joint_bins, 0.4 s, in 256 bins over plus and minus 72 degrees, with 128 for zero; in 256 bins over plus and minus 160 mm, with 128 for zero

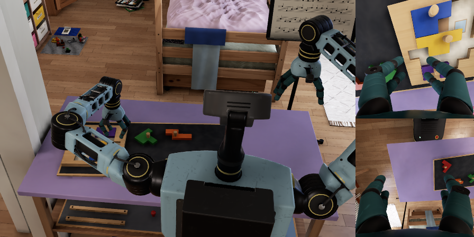R joints 156 40 -118 91 138 -109 -43, 383 -198 1174, 0 0 -100, 0 100 0, 112, tips 19 -66 131, 19 66 131, -19 66 131, -19 -66 131. L joints 109 70 -117 86 97 -82 -80, 486 443 842, 0 0 -100, 7 100 0, 44, tips 18 31 131, 19 -29 131, -19 -28 131, -19 28 131. Torso joints 588. Base. Camera -613 41 1860, 76 10 -64, 15 -99 1

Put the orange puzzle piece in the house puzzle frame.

128 128 128 128 128 128 128 255 128 128 128 128 128 128 128 128 128 128 128 128 123 98 130 119 136 132 166 100 128 128 128 128 128 128 128 128 128 128 128 128 127 128 128 128
